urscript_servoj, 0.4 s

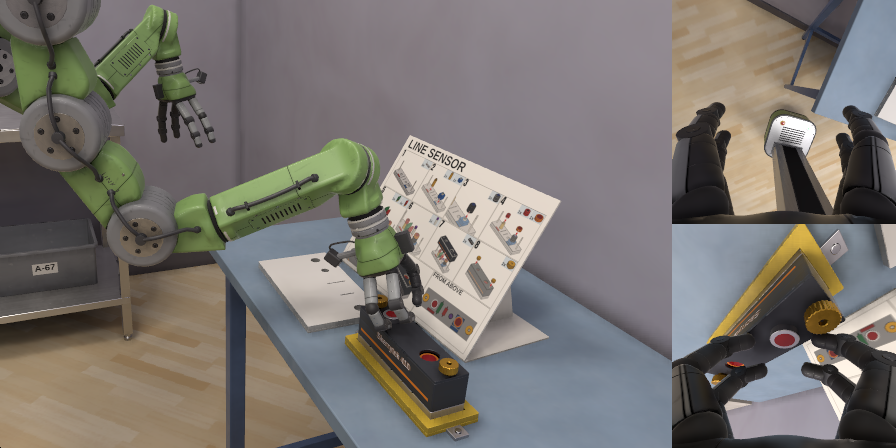R joints 19 3 18 93 134 110 79, 532 -407 87, 30 -31 -90, 72 69 1, 56, tips 19 -36 131, 18 36 132, -18 27 131, -18 -27 131. L joints 31 -34 78 80 124 157 -166, 406 337 192, 19 -10 -98, 28 -95 15, 126, tips 18 74 147, 18 -74 147, -18 -74 147, -18 74 147. Torso joints 829. Base. Camera -13 -1125 598, 46 80 -38, 88 -47 6
servoj([0.3389, 0.0545, 0.3121, 1.6185, 2.3310, 1.9182, 1.3790]) # right
rq_move(142) # right
set_thumb([0.019, -0.036, 0.131]) # right
set_index([0.018, 0.036, 0.132]) # right
set_middle([-0.018, 0.027, 0.131]) # right
set_ring([-0.018, -0.027, 0.131]) # right
servoj([0.5367, -0.6001, 1.3616, 1.3911, 2.1598, 2.7439, -2.8911]) # left
rq_move(0) # left
set_thumb([0.018, 0.074, 0.147]) # left
set_index([0.018, -0.074, 0.147]) # left
set_middle([-0.018, -0.074, 0.147]) # left
set_ring([-0.018, 0.074, 0.147]) # left
set_torso([0.829])
set_base([0.000, 0.000, 0.0000])

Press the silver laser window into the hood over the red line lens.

servoj([0.3373, 0.0497, 0.3355, 1.6318, 2.3034, 1.9650, 1.3492]) # right
rq_move(175) # right
set_thumb([0.019, -0.028, 0.130]) # right
set_index([0.018, 0.028, 0.131]) # right
set_ring([-0.018, -0.027, 0.130]) # right
servoj([0.5376, -0.6025, 1.3635, 1.3921, 2.1595, 2.7447, -2.8924]) # left
set_base([0.000, 0.000, -0.0003])
